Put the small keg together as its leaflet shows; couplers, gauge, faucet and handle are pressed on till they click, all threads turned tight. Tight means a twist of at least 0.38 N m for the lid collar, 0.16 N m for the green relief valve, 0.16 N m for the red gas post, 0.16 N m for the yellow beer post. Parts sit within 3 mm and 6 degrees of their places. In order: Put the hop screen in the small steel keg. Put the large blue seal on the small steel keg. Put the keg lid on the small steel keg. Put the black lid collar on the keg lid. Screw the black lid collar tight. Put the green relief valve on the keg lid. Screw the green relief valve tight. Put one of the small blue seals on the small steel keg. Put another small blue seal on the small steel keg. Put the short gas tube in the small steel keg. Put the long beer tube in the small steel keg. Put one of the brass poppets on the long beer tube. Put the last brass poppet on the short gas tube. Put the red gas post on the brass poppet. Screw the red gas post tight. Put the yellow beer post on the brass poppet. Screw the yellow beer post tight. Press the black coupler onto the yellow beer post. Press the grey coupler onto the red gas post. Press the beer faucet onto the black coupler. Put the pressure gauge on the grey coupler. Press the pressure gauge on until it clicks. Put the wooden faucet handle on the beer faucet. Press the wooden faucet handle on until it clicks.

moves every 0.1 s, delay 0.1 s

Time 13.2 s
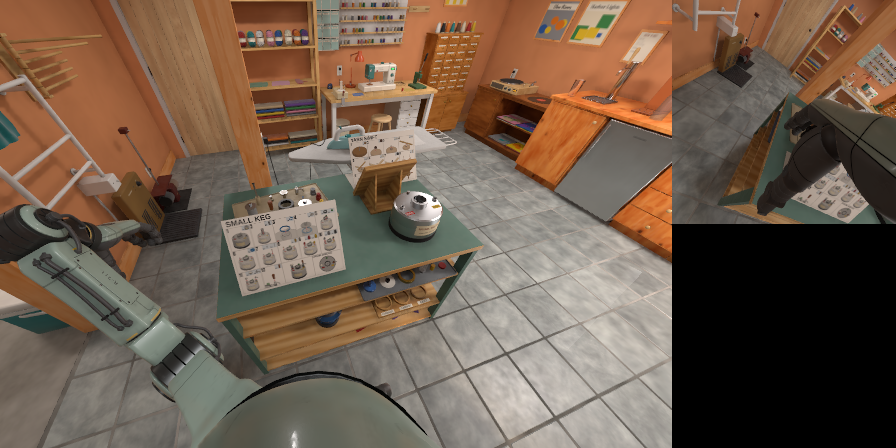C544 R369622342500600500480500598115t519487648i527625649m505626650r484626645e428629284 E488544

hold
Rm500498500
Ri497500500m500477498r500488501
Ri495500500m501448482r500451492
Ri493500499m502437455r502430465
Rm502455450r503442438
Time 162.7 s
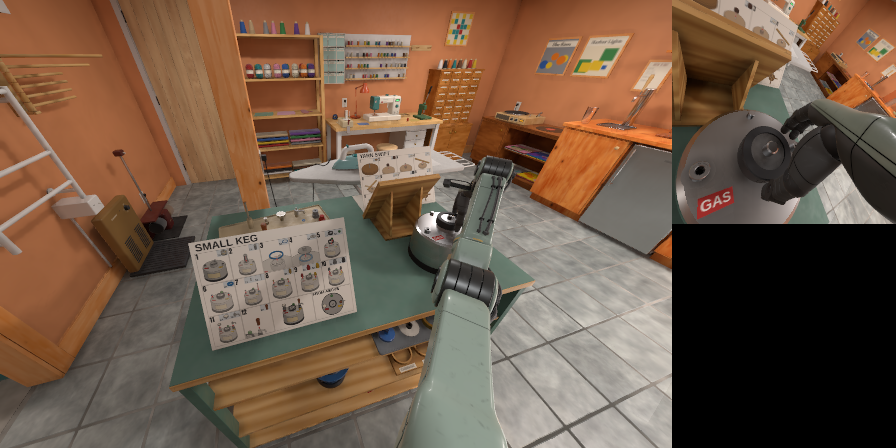C536 R609617421499600500542501591092t519500649i531611650m508611650r487548579e561590322 E557536

R466500506t503503500
R485500490t502505501
R515501480
R536500480
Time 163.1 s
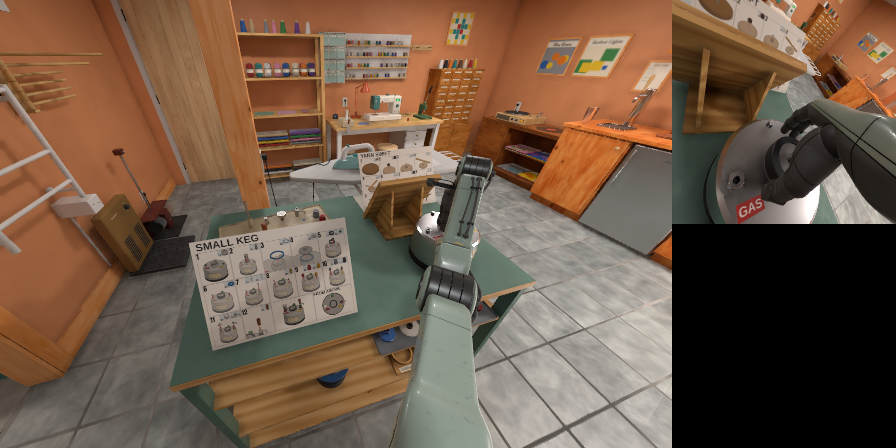C536 R600617421500600500541500591092t520501649i531611650m508612650r487548579e556596323 E557536

R532500494
R513500512t500499500
R482500521
R463500520
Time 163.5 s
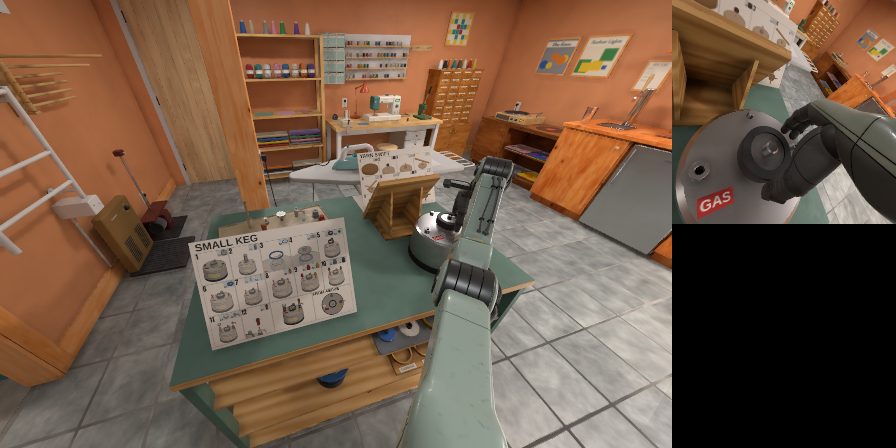C536 R609617421499600500542501591092t519500649i531611650m508611650r487548579e561590322 E557536

R477500506t502503500
R503500490t503506500
R511500488
R505500495
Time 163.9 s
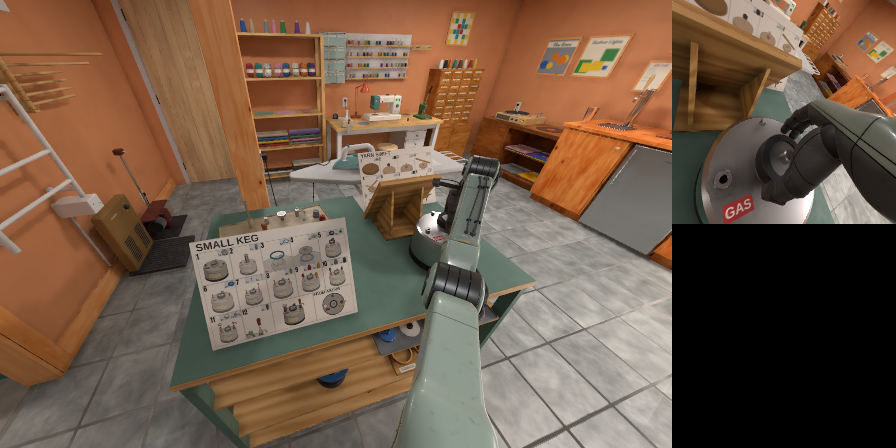C536 R604617421500600500542500591091t520502648i531611650m508611650r487548579e558593323 E557536

Rt500499500
hold
hold
hold
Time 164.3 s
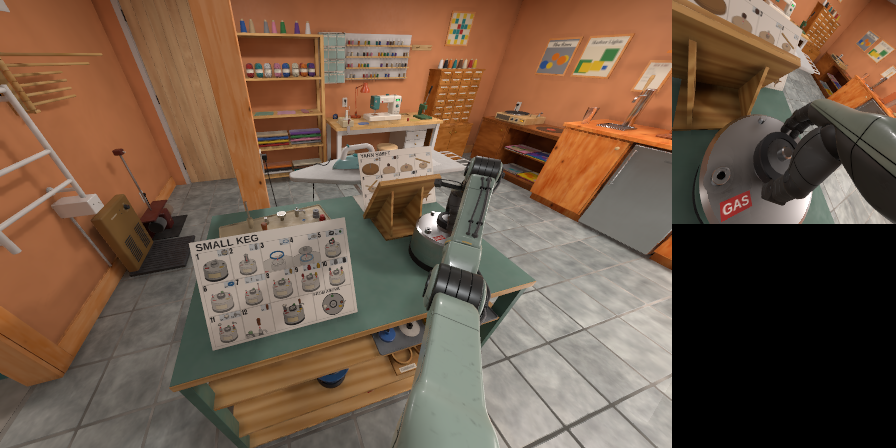C536 R604617421500600500541500591091t520501648i531611650m508611650r487548579e559594322 E557536

hold
hold
hold
hold
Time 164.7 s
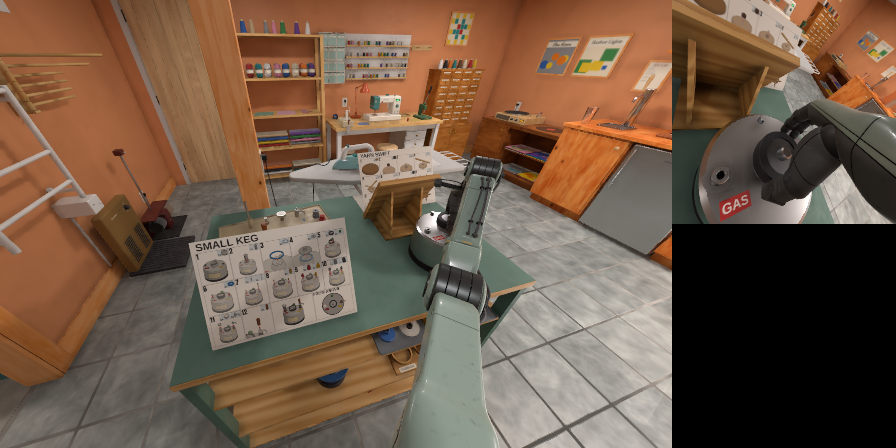C536 R604617421500600500542500591091t520501648i531611650m508611650r487548579e559594322 E557536

hold
hold
hold
R501500499
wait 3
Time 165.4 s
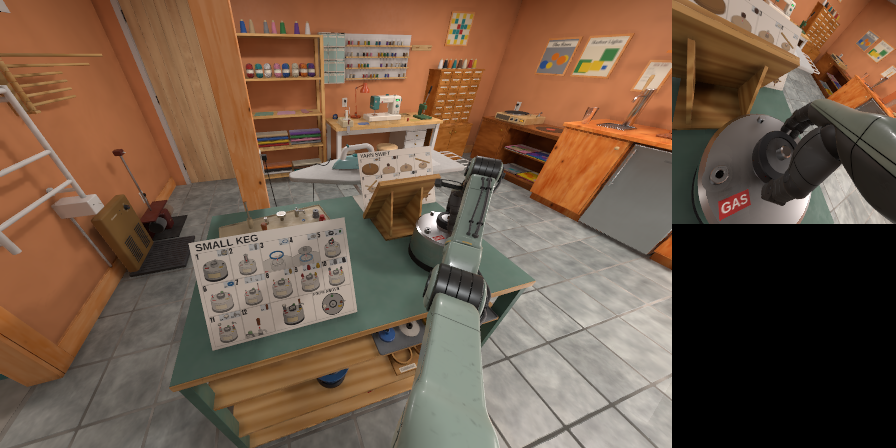C536 R604617421500600500541500591091t520501648i531611650m508611650r487548579e559594322 E557536

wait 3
R486499501
R478499501
R502500493
R532499485
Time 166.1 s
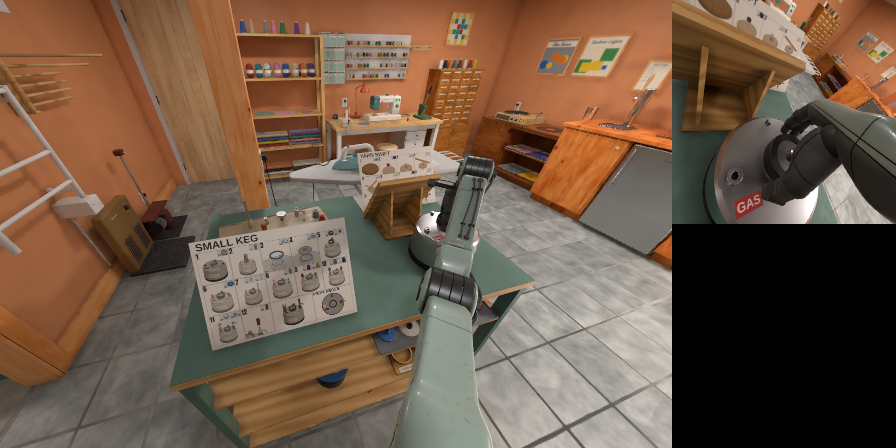C536 R600617421500600500541500591092t520501648i531611650m508613650r487548579e556597323 E557536

R534499494
R516500511
R483500521
R460499521
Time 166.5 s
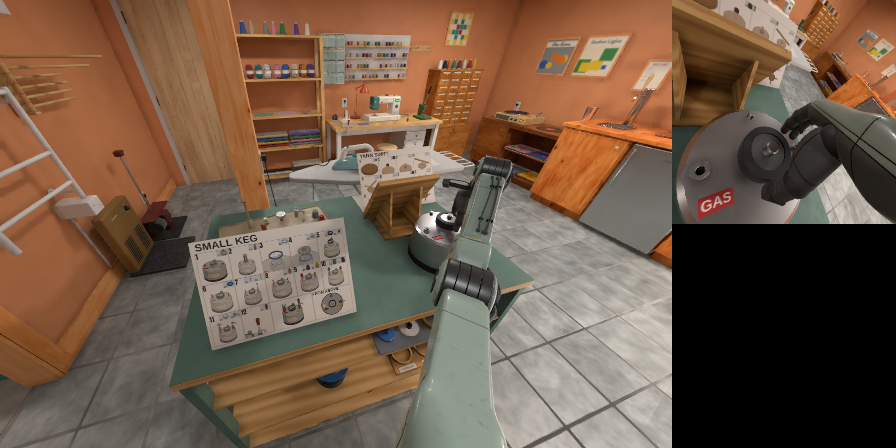C536 R609617422499600500542501591092t519500648i531611650m508611650r487548579e561590322 E557536

R466499506
R487500489t503505501
R516501479t500502501
R537500480
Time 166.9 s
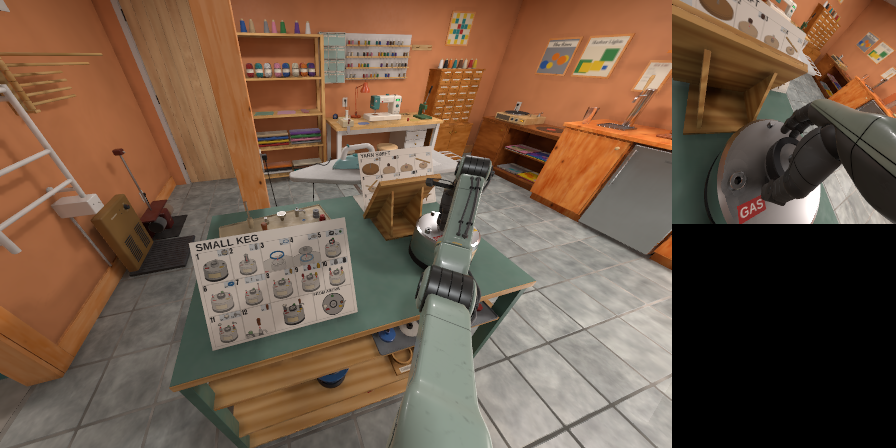C536 R599617421500600500541500591091t520501649i531611650m508612650r487548579e556596323 E557536

R533500495t499500500
R513500512
R483499521
R462499520
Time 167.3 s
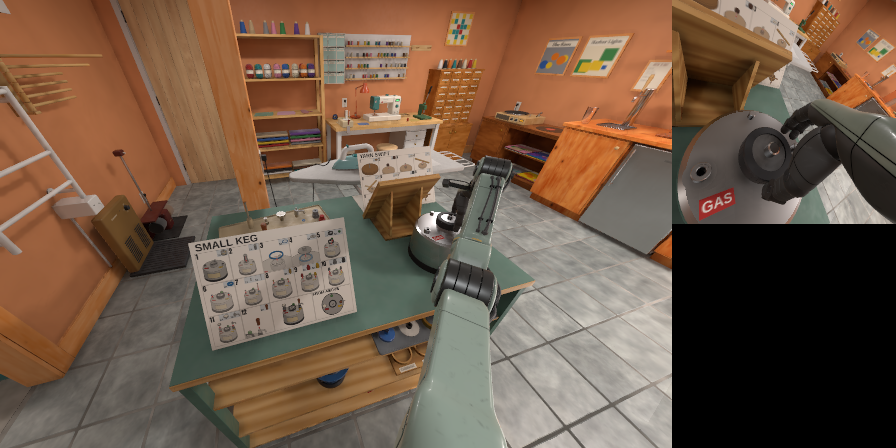C536 R609617422500600500542501591092t517500649i531611650m508611650r487548579e561590322 E557536

R465499506t504504501
R485500490t504506501
R516501479
R537500480t501500500
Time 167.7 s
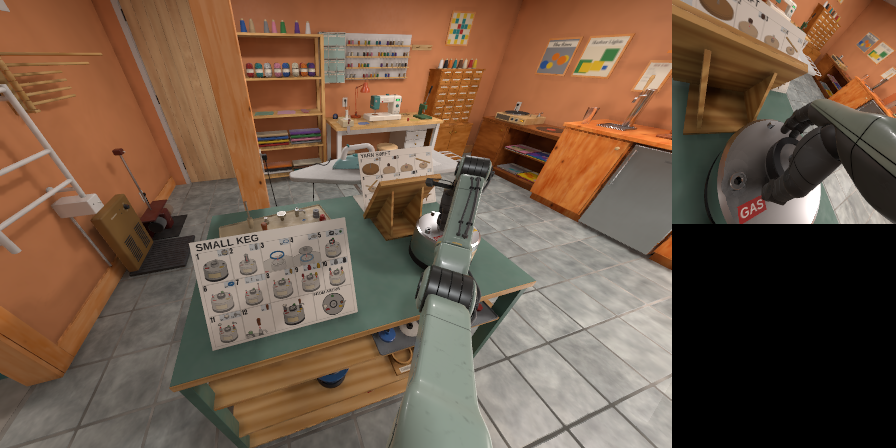C536 R599617421501600500541500591091t520501649i531611650m508612650r487548579e556596323 E557536

R532500495t500499500
R513500512
R482499521
R461499520
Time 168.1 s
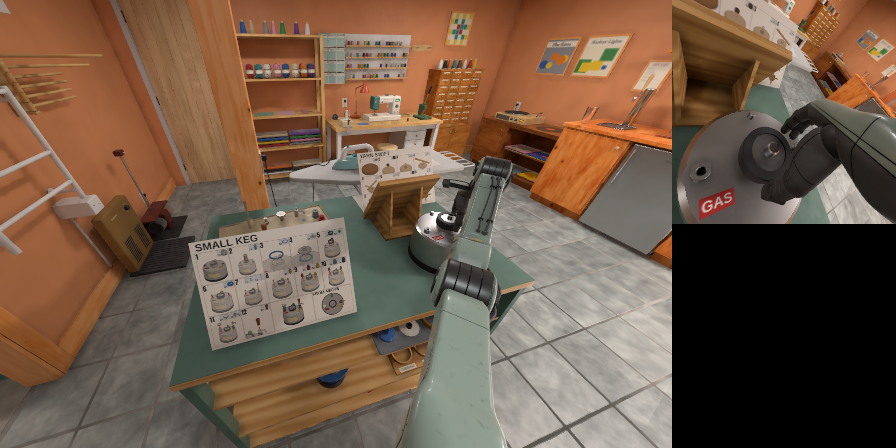C536 R609617422499600500542501591093t519500649i531611650m508611650r487548579e561590322 E557536

R466499506t503504501
R485500490t502506501
R515502479t500502500
R537501480
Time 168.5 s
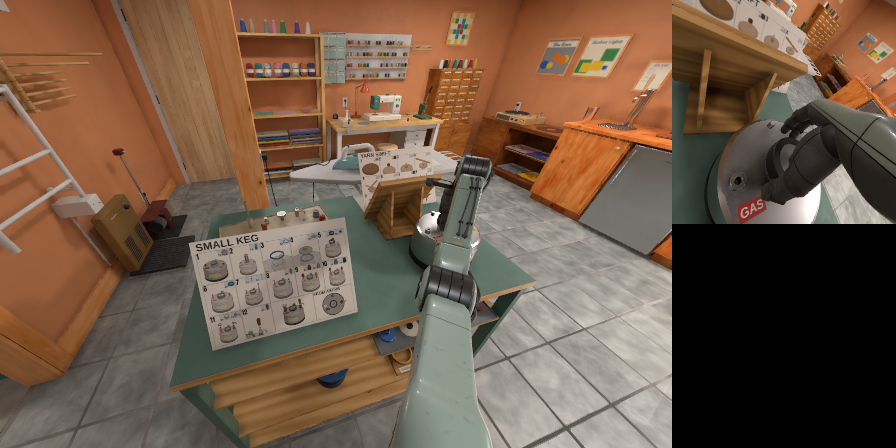C536 R599617421500600500541500591091t520501649i531611650m508612650r487548579e556596323 E557536

R533500495
R513499511
R482499521
R461500521
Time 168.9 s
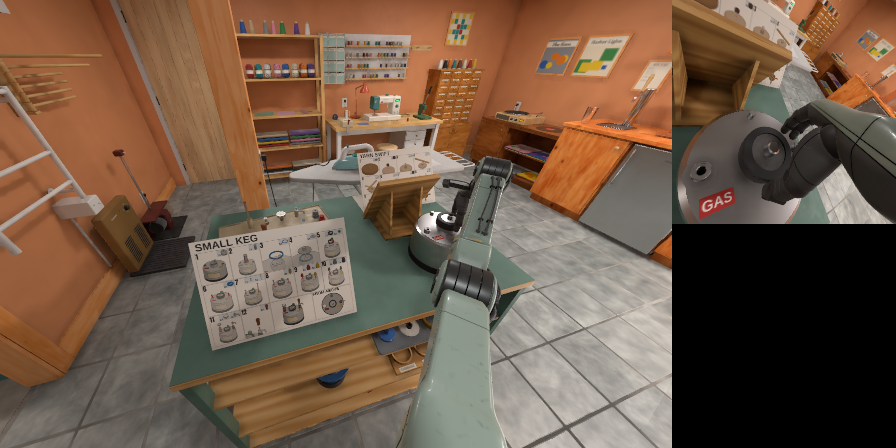C536 R609617421500600500542501591092t518501648i531611650m508611650r487548579e561591322 E557536

R466499507
R485500490t505506501
R515501479t501501500
R537500479
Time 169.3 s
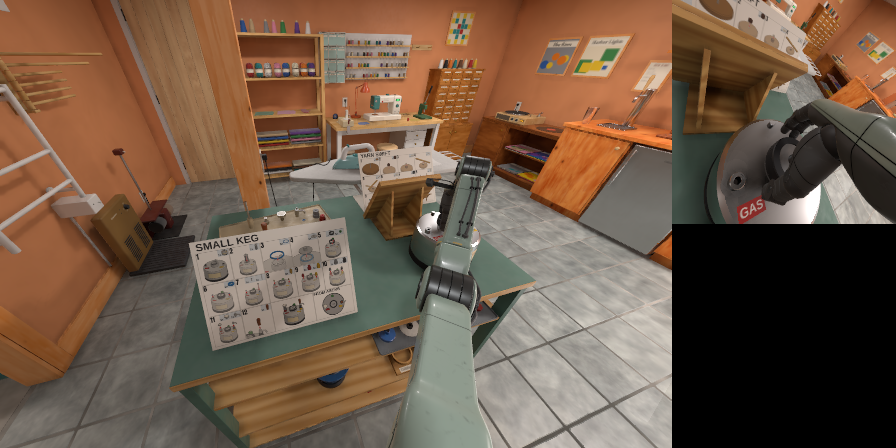C536 R600617421500600500541500591091t520501649i531611650m508612650r487548579e556596323 E557536

R532500495
R512500512
R482499521
R461500521
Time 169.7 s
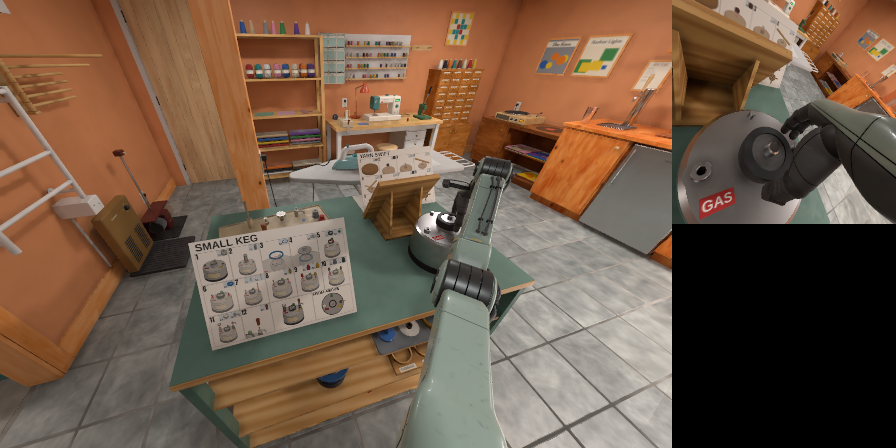C536 R609617421499600500542501591092t519500648i531611650m508611650r487548579e561591322 E557536

R465500507
R485500490t504505501
R515501479
R534500479t500501500
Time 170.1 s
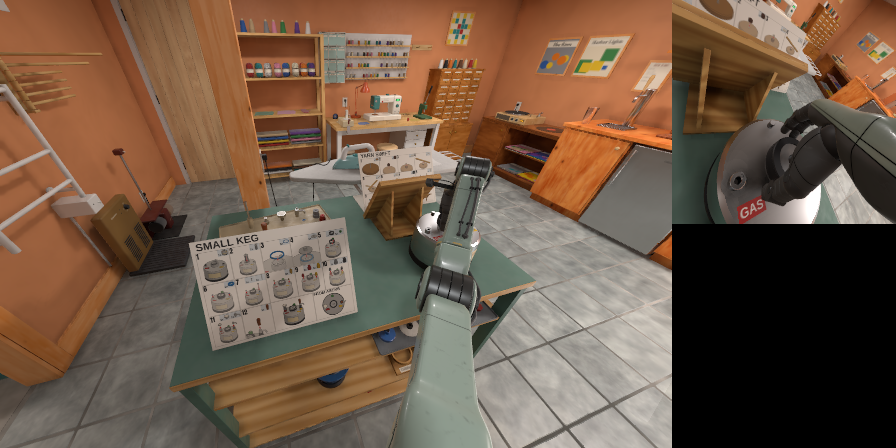C536 R600617421501600500541500591092t520501648i531611650m508612650r487548579e556596323 E557536

R519500495
R494500511
R487499512
R494500505
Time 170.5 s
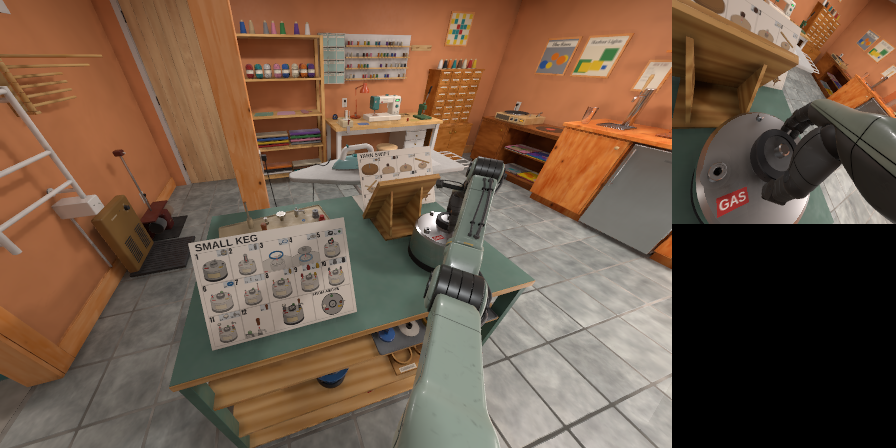C536 R604617421500600500541500591091t520502648i531612650m508611650r487548579e559595322 E557536

hold
hold
hold
hold
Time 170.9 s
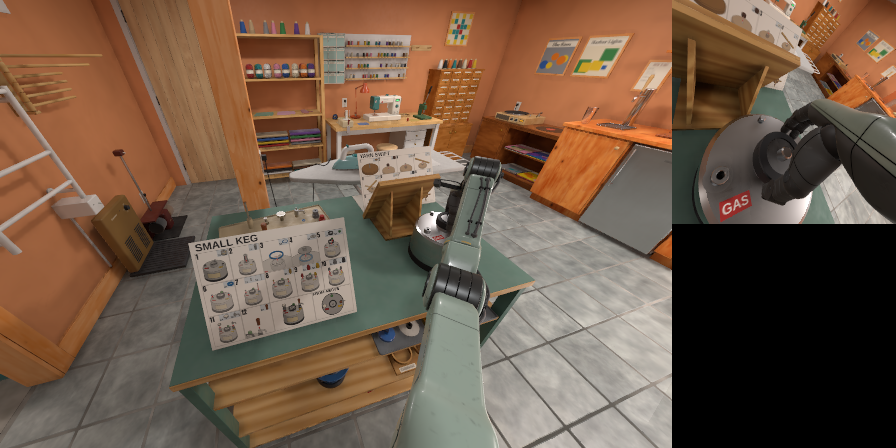C536 R604617422500600500542500591091t520502648i531611650m508611650r487548579e558594323 E557536

R499500500
R499500500
hold
hold
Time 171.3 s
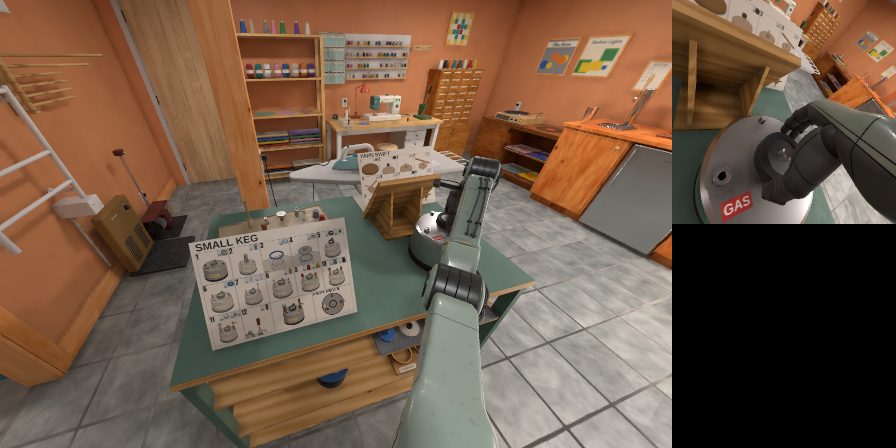C536 R603617422500600500542500591091t520502648i531611650m508611650r487548579e558594323 E557536

hold
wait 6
R501499499
R502499499
hold
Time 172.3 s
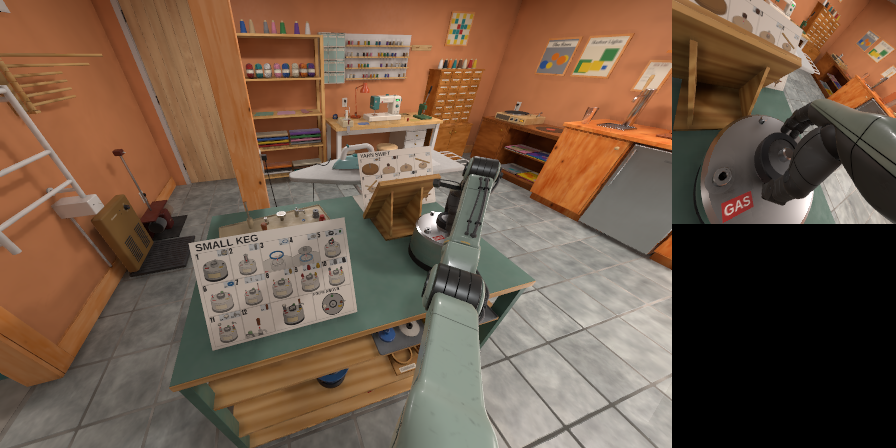C536 R604617422500600500541500591091t520502648i531611650m508611650r487548579e558594323 E557536

hold
hold
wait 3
R512500499
R519500501
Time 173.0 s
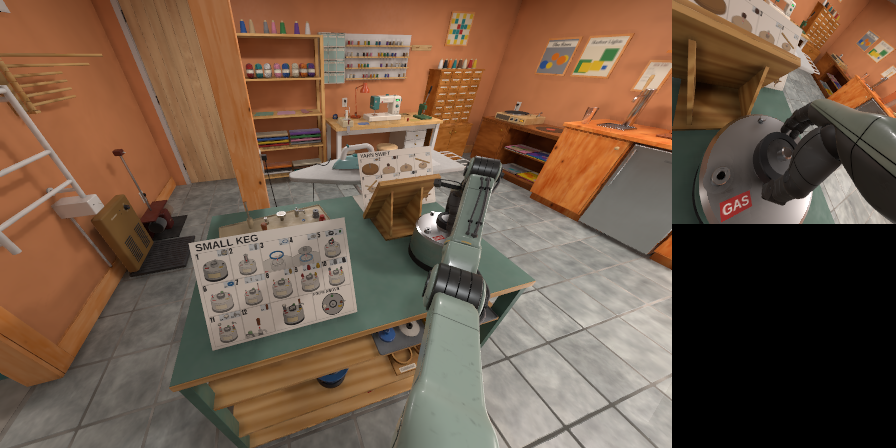C536 R605617422500600500541500591091t520502648i531611650m508611650r487548579e558594323 E557536

R496499509
R469500515
R466500506t502504501
R483500491t504506501
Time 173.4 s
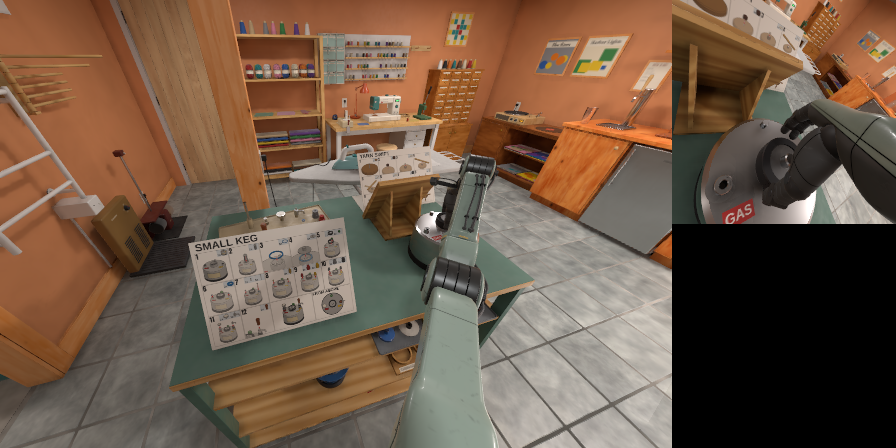C536 R600617425500600500541500591094t518499648i531611650m508611650r487548579e557591324 E557536

R516501479t501502501
R539500478t501500500
R533500494t500499500
R512501512
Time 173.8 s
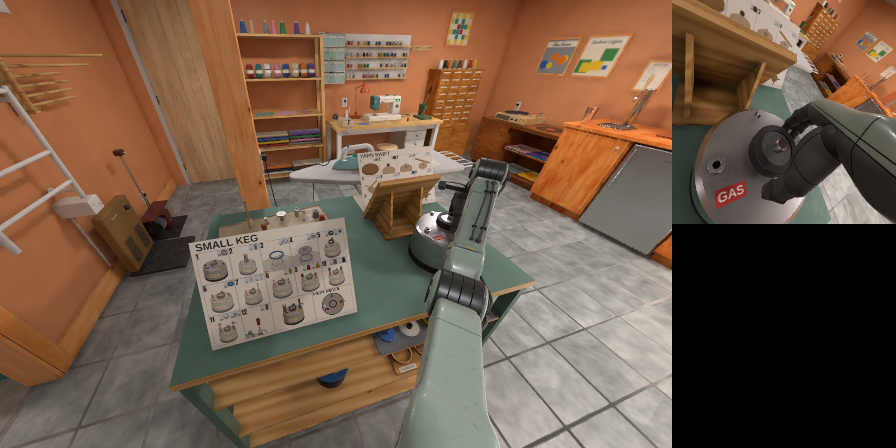C536 R608617418500600500542500591091t520502649i531612650m508612650r487548579e559597321 E557536

R482500521
R462499520
R466499506
R485500490t503506501
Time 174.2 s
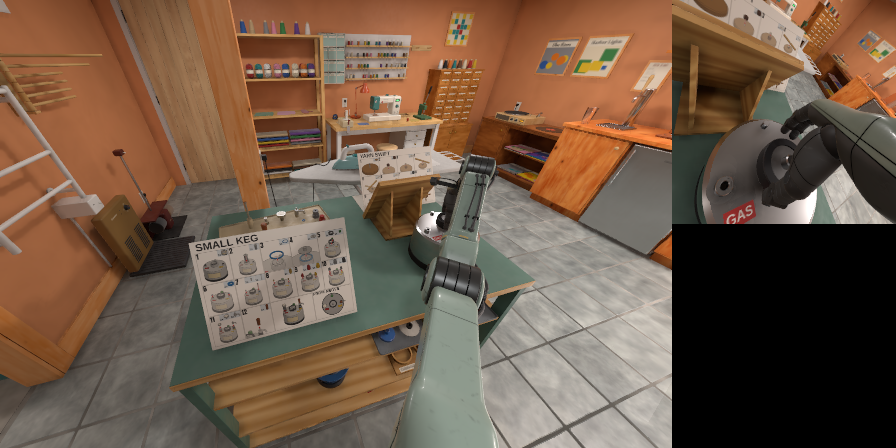C536 R600617425500600500541500591094t518498648i531611650m508611650r487548579e557591324 E557536

R515502479t501502500
R537500479
R533500494t500499500
R513500511
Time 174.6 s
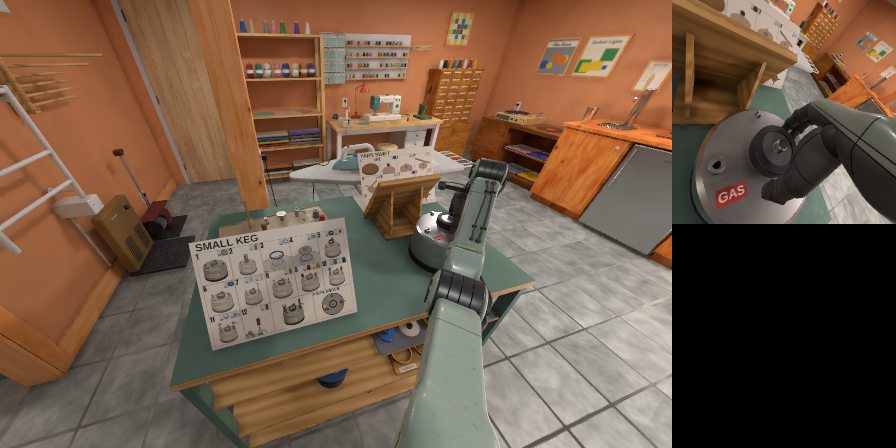C536 R608617418500600500542500591091t520502649i531612650m508612650r487548579e559597321 E557536

R482500521
R461500521
R466499506t503504501
R485500489t503506501
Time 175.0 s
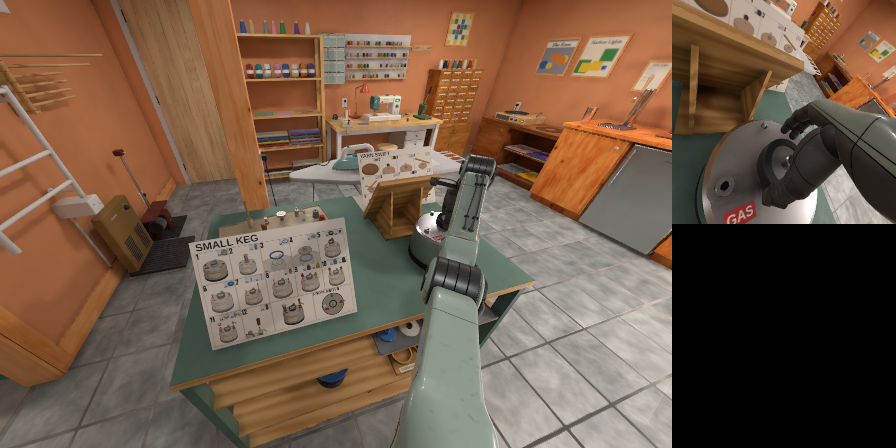C536 R600617425500600500541500591094t518498648i531611650m508611650r487548579e557591324 E557536

R515502479t501502500
R537500479
R533500494t500499500
R513500512
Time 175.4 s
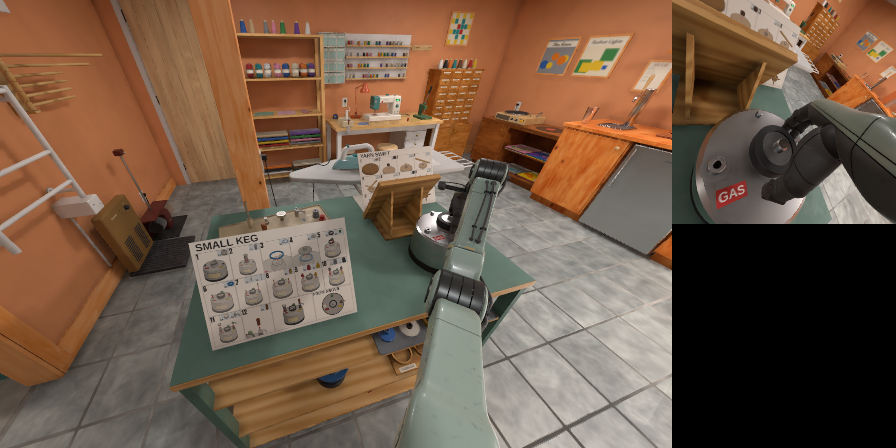C536 R608618418500600500542500591091t520502649i531612650m508612650r487548579e559597321 E557536

R482499521
R461499520
R466500506
R485500490t504506501
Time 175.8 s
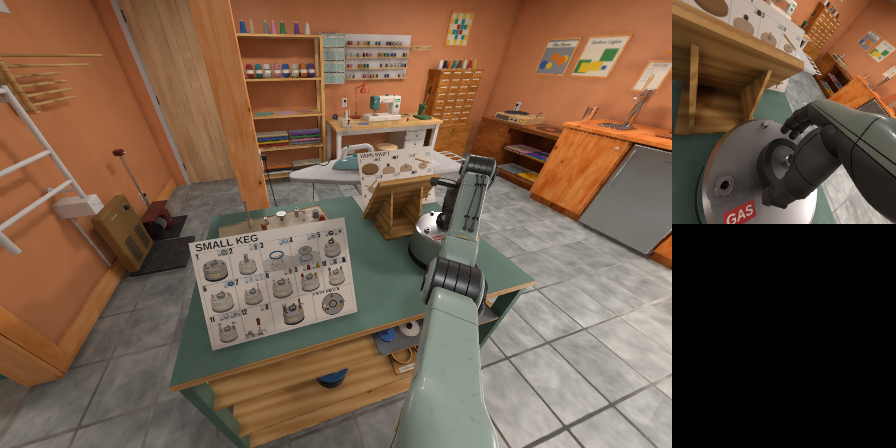C536 R600617425500600500541500591094t518499648i531611650m508611650r487548579e557591324 E557536

R515501479t501502500
R535500479
R519500494
R494500510t499499500
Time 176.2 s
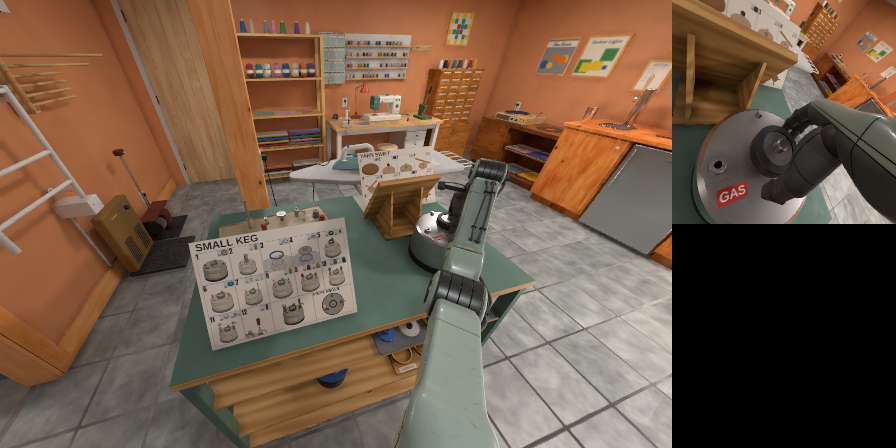C536 R607618418500600500542500591092t520502649i531613650m508612650r487548579e559597321 E557536

R487499512i500498500
R494500505
hold
hold
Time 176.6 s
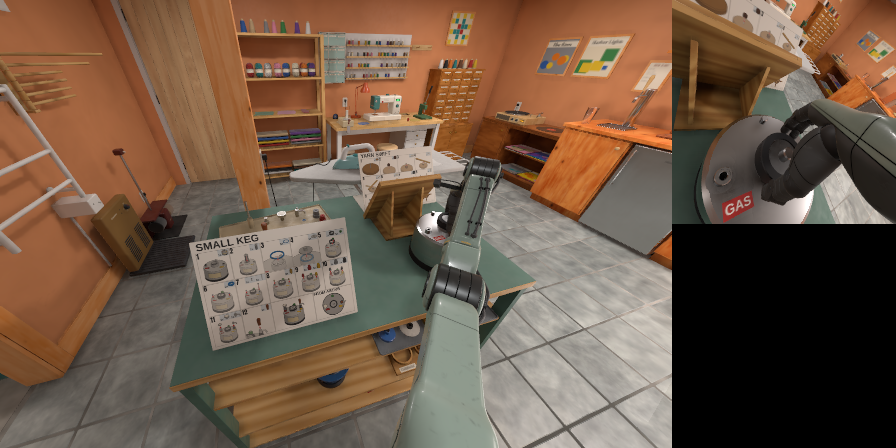C536 R604617421500600500542500591091t519501649i531611650m508611650r487548579e558594322 E557536

hold
hold
hold
hold
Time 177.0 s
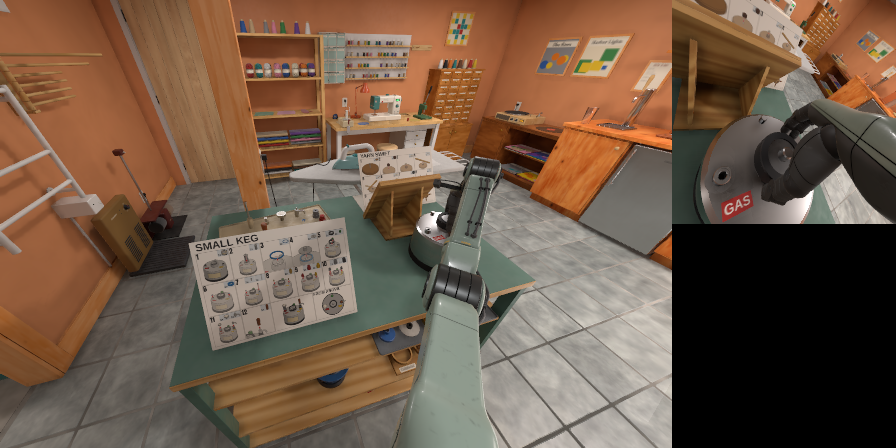C536 R604618421500600500542500591091t519501649i531611650m508611650r487548579e558594322 E557536

R501499500500491500500
R500499500500484500500
R500499500500486500500
R501500500501491500500
